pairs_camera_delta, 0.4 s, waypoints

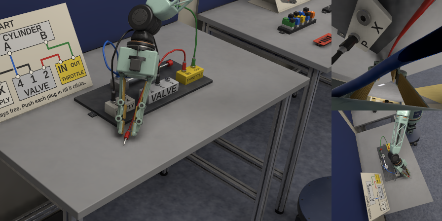R -116 52 1705, -15 99 -8, 99 14 -8, 28. Camera 977, 8 -85 -52

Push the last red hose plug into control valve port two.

position x=+0 y=+0 z=+0 rotation rx=-0.1 ry=+0.0 rz=+0.2 grip=-28
